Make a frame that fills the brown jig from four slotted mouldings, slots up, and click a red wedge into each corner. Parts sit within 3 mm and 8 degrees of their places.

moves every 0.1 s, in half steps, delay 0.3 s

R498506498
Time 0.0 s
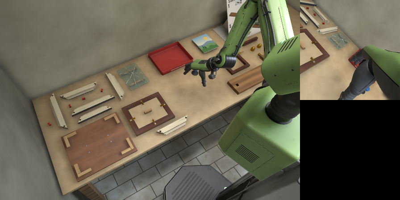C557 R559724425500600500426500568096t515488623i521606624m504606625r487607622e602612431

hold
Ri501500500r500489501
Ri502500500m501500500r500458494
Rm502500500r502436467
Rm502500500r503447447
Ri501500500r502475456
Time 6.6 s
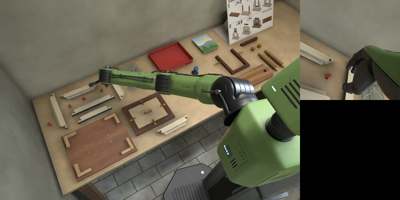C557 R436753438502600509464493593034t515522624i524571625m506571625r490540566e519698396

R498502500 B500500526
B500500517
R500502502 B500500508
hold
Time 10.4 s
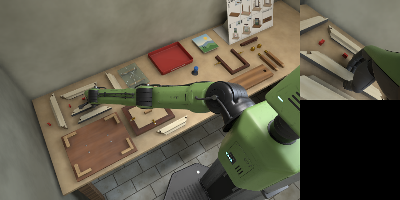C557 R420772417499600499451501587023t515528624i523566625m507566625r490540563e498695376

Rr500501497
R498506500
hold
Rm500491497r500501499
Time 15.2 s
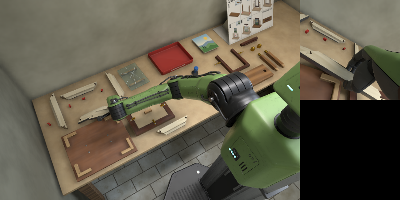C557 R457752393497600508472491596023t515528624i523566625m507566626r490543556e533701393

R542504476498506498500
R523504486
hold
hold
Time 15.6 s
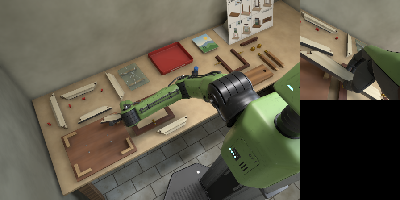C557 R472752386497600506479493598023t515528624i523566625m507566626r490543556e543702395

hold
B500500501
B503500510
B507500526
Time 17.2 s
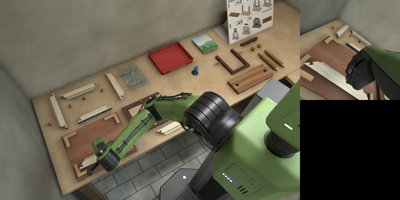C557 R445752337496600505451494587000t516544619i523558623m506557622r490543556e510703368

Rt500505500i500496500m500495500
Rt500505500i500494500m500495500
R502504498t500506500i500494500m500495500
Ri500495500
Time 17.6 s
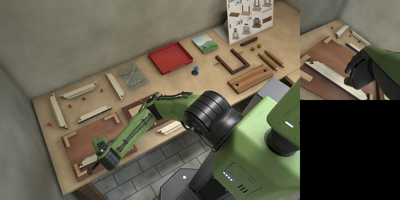C557 R445752338496600505451494587008t515535624i524560626m506557625r490541566e510703369

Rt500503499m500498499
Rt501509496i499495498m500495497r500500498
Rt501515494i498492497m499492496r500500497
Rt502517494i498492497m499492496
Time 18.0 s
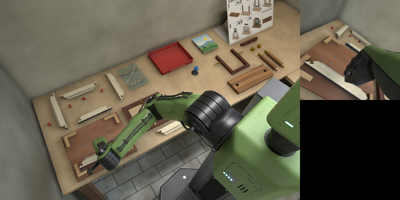C557 R445752338496600505451494587000t515541625i524553626m506551626r490541566e510703368

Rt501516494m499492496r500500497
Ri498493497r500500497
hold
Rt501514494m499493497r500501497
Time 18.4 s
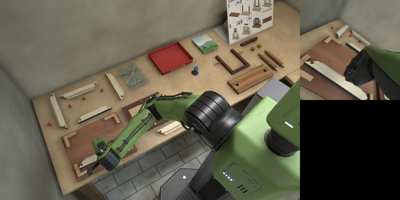C557 R445752338496600505451494587000t515544624i523551625m506550625r490541564e510703368

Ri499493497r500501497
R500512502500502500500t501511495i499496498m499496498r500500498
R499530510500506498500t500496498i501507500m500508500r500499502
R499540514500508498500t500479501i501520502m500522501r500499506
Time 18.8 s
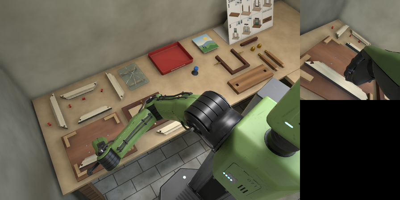C557 R445752338496600505451494587000t515545624i523551625m505549625r490541560e510703368

R499538514500508498500t500472501i502521501m500522501
R499526510i500519501m501520501r500500505
R500514502500502500500t500488500i499509499
hold
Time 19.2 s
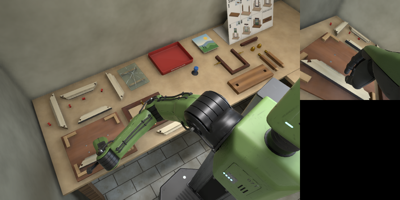C557 R445757340498600505454495589012t515535623i525563626m505562626r490540562e510704368

Rm500501499
hold
Rt500501501i500499500m500499500
hold
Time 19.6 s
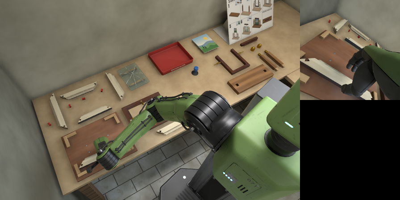C557 R445760341498600504456495590044t515517624i524576626m506577626r490540566e511704367

R502502500t500501500m501499500
hold
hold
hold
R500512496
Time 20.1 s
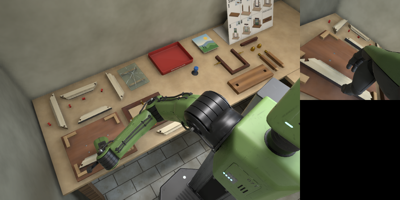C557 R445760341498600505456495589042t515518625i524575626m506575626r490540566e511704367

R498520496498500500500
R498528496496500498500
R500532496496500498500
R500530496
R500526496496500498500t500503500i500495500m500496500
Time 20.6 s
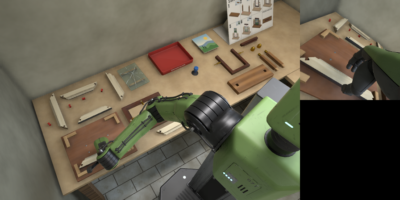C557 R445762341498600503456496590042t515518624i524575626m507575625r490540566e511704367

R500522496t500504500i500494500m500495500
R500518498i500494500m500495500
Rt500504500i500494500m500495500
Rt500504500i500494500m500495500
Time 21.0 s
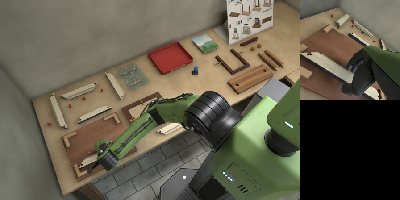C557 R445767341500600501456499590039t515519624i524573626m507573625r490540566e512706365

Ri500494500m500495500
Rt499504500i499493500m500495500
Rt499499500i499498499m500495500
Rt500503499i499497499m500498499
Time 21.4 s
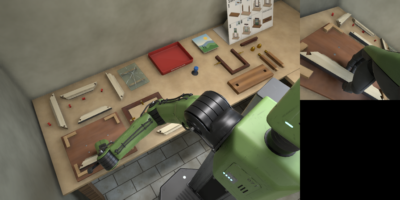C557 R445768341500600500456500590027t516524624i524566626m507567625r490540566e512706365

R502506498t501510498i499495498m499497498r500500498
Rt502518496i499492498m499495497r500500497
Rt502519495m499494497
Ri499491497m500493497r500500497
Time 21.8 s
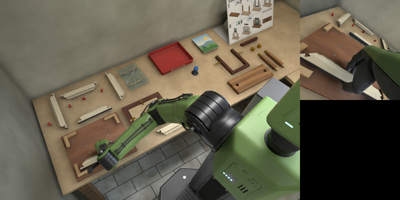C557 R445768341500600500456500590025t515523624i524563625m507564625r490540566e512706365

R500504498m500492497r500500497
R500496498t501517496i499490497
R500484496502500502500r500501497
R502468496504500502500
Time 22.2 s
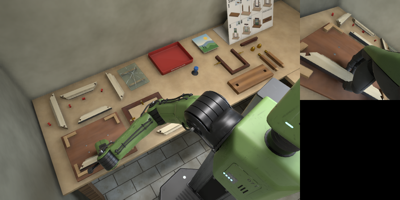C557 R445769341500600500456500590023t515526624i524563625m506564625r490541562e512706365

R503456494506498501500
R505452490504494504500r500501497
R507458485502492502500
R507470485502492500500
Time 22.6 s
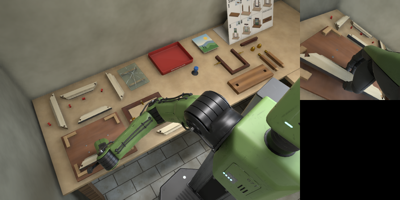C557 R445765341499600502456498590023t515525624i524563625m507564625r490541559e512705366

R505480488502492500500
R503490492
hold
hold
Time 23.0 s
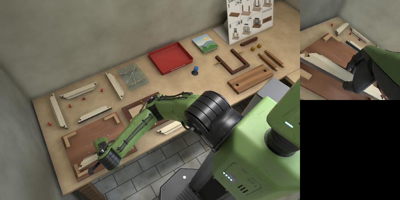C557 R446755339497600504451495587023t515525624i524563625m507564625r490542556e511703368

hold
R500508498
R500522498e498518500
R502536496e498534500
R502540496e498540500
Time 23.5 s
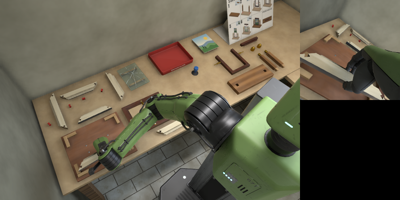C557 R446754338497600505450495586023t515525624i524563625m507564625r490542556e511703369

R500532496t503518495r500501500e498530500
hold
hold
hold
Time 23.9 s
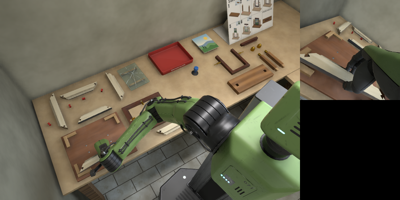C557 R447760338497600505450495586023t515525624i524563625m507564625r490542556e511709369

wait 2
R500500498
R502486498e500482500
R502468496e500464500
R500462498e500456500
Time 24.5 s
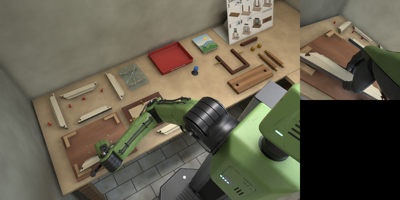C557 R446761338497600505450494586023t516525624i524563625m507564625r490543556e511710369

R500468498e500462500
R500480498e500476500
hold
hold
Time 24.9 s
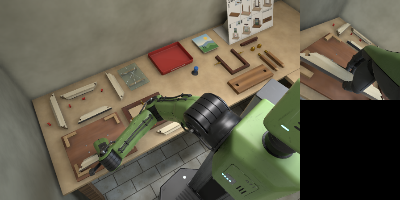C557 R446755338497600505450494586023t516525624i524563625m507564625r490543556e511704369

hold
hold
R498520500498502500500
R496536502496506500500
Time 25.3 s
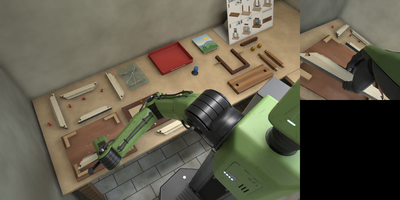C557 R446752338497600505450495586023t516525624i524563625m507564625r490543556e511701369

R496544502496506498500
R496542502496506498500
R500528500
hold
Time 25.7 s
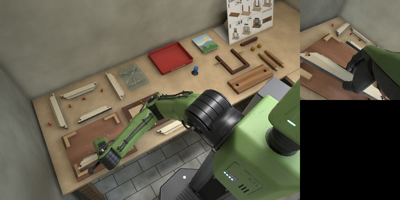C557 R446755339497600504451495587023t516525624i524563625m507564625r490543556e511702368

hold
R500504498t501518495i498491498m499493498
R500512498e498510500
R500528498e498526500
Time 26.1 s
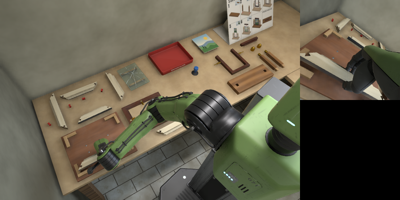C557 R446761339499600501454498589023t516525624i524563625m507564625r490543556e512704366

R502540496e500538500
R502540496e500536500
R500528496e500526500
hold
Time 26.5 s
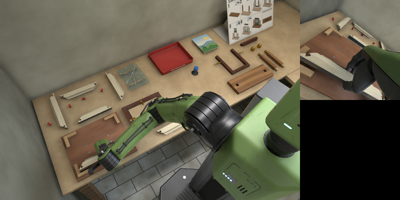C557 R446765339498600502454498589023t515526624i523563626m506564625r490543556e512706367

hold
R500506498
hold
hold
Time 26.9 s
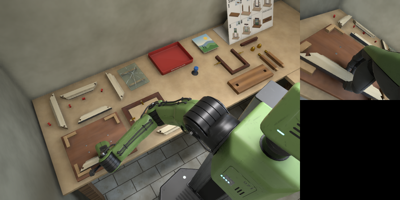C557 R446768339498600502454498589023t515526624i523563626m506564625r490543556e512712367

Rt501511497i500494498m500496498
Rt500502500i500499500m500499500
Rt500499500i500501500m500501500
Rt500498500i499503500m500503500
Rt500497500i500504500m500504500
Rt500494500i500509500m500507500r500499501
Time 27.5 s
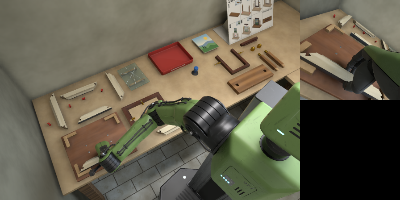C557 R446769339498600502454498589024t515525624i524563626m506565625r490543556e512712367

Ri500511499m500507500r500499505
Rt500498500i500507499m500505500r500497507
Ri500502500r500498507
Ri500499500r500499505
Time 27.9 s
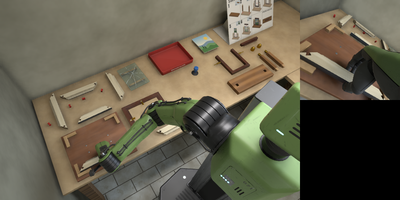C557 R445769339498600502454498589032t515522624i523568626m506569626r490543556e512712367

R500502498t500499500i501500500m500502500
R502494498i500501500r500500502
R502482496502500502500
R500470496504500502500
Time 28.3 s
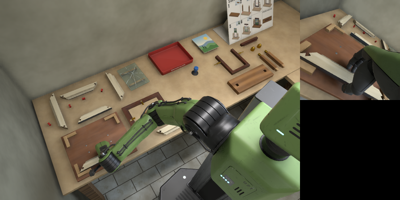C557 R446769339498600502454498589040t515519624i523575626m506574626r490540564e512712367

R500462496504500502500
R501462494504500504500
R501470494
R502486496502500500500
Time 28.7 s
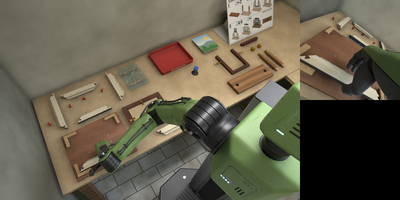C557 R446765339497600503454496588042t515518624i523575626m506576626r490540566e511711367

hold
hold
hold
B502500495
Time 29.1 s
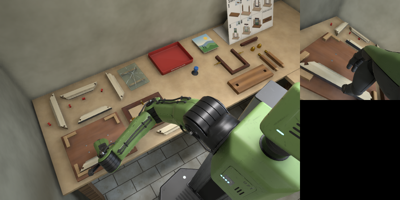C557 R446758338496600506454493588042t515518624i523576626m506576626r490540566e509709368

B507500485
B512500472
B518499459
R498504498500502500500 B522499448
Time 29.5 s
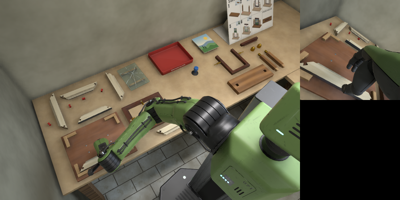C557 R446758339496600506454493589042t515518624i523576626m506576626r490540566e509709368

R500504500 B527499440
B530498433
B532498426
B533498424
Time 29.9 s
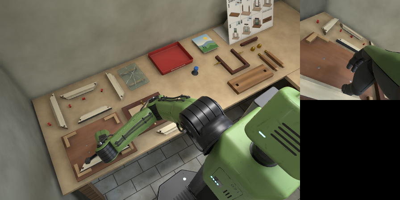C557 R445758352497600506467493594042t515518624i523576626m506576626r490540566e512709372

B534497423
B534497422
B532498427
B530498434
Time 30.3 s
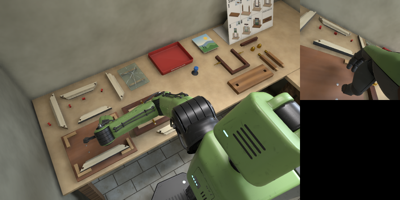C557 R447758372498600507488493599042t515518624i523576626m506576626r490540566e517709377

B527498440
B523499448
B518499460
R500502498 B513499470
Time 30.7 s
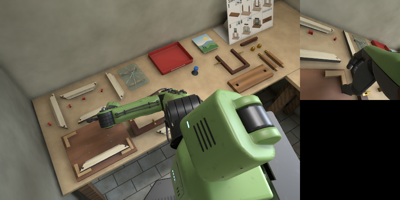C557 R454758392500600507510493599042t515518624i523576626m506576626r490540566e523709382

B507499482
R498502496500498500500
hold
R500502498
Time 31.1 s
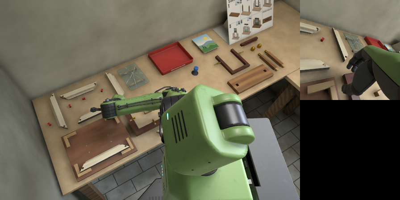C557 R459758401501600507521493598042t515518624i523576626m506576626r490540566e527709384

hold
hold
R486502499498492500500 B500500500
R472500500498484500500
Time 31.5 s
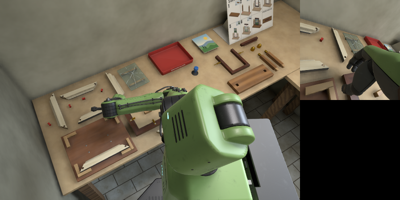C557 R460758401501600507520493598042t515518624i523576626m506576626r490540566e528709384

R456498502498476500500
R446500503496470498500
R440502501496466498500
R438504499496466500500
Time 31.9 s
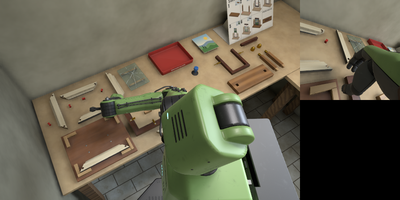C557 R456757402500600506513494599042t515518624i523576626m506576626r490540566e527709384

R438506497498464500500
R436506497498464500500
R436508497500464500500
R437512495500464500500
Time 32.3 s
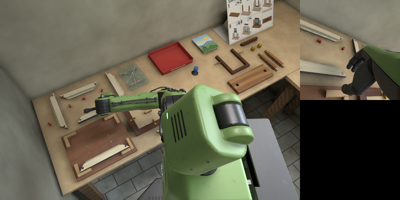C557 R443757402500600503488497599042t515518624i523576626m506576626r490540566e521710383

R449520494500468500500
R461524495500476500500
R474522496500482502500
R482518496500488502500
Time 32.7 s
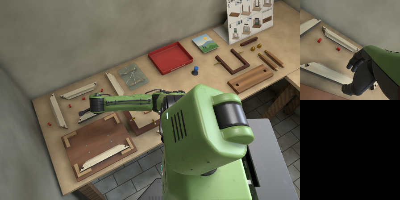C557 R431758402500600503465497594042t515518624i523576626m506576626r490540566e515712381

R490512497500494500500
hold
hold
hold
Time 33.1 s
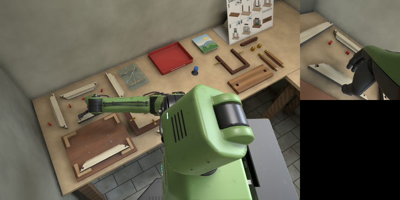C557 R425763401500600503451497587042t515518624i523576626m506576626r490540566e512713378

R500510498
R500518498498500500500
R500526498
R500530498498500500500
R500532498498500500500
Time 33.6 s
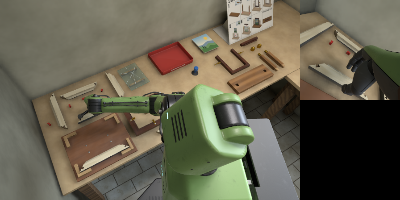C557 R425763401500600502451498587042t515518624i523576626m506576626r490540566e512713378

R500528498498500500500t500505500i500495500m500495500
R500522498498500500500
R498516498t500505500i500494500m500494500
Rt500504500i500494500m500494500
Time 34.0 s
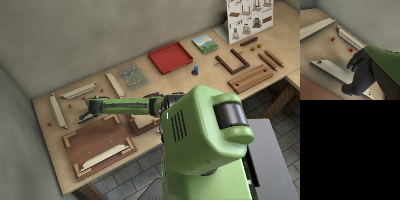C557 R425769401500600500451500587042t515518624i523576626m506576626r490540566e512714376

Rt500504500i500494500m500495500
R500504498t500504500i500494500m500494500
Rt500504500i500494500m500494500
Rt500501500i500498500m500499500
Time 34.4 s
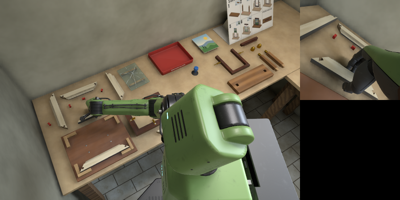C557 R425771401500600499451501587030t515524624i523569626m506569626r490540566e511715375

Rt501508498i500496498m500497498r500500499
Rt502515496i499494498m500495497r500500497
Rt502519494i499492497m500492496
Rt502517495m500493497r500500497
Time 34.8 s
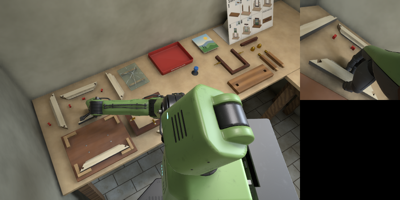C557 R425771401500600499451500587025t515525625i524565626m506565626r490540566e511715375

Rt501517495i499490497m500491497r500500497
R498502498
R498490498r500500497
R500474498504500502500
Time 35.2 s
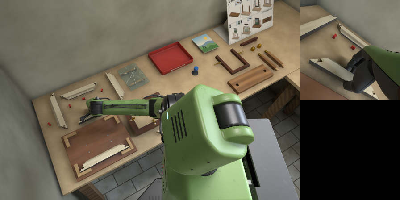C557 R425772401500600499451501587023t515527624i524565625m507565625r490540563e511715375

R502454496506496503500r500501497
R507444493508492505500
R517452485511482509500
R526470476511472509500t502517496r500501498
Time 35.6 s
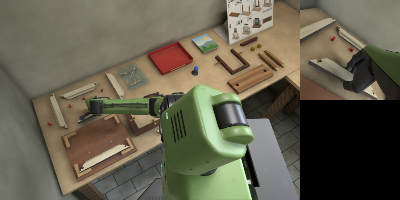C557 R425767401499600501451499587023t515527624i524564625m507565625r490540559e512714376

R534486471511466507500
R538496471509462507500
R539502469506462505500
R541502468506462503500
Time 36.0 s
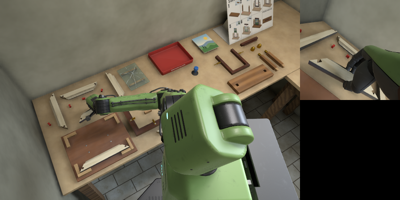C557 R429758398492599508438489578023t515527624i524564625m507565625r490542557e521710383

R542504470504462502500
R542504472504462502500
R540504473502462500500
R538502475502462498500
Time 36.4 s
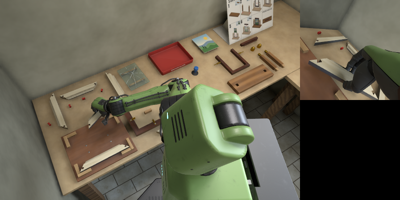C557 R437757393486598511419482556023t515526624i524564625m507565625r490542556e534702390

R536500475502464496500t503518495i498491498m499492497r500501500
R534500475499462494500
R530500475499462494500
R526500476499462492500
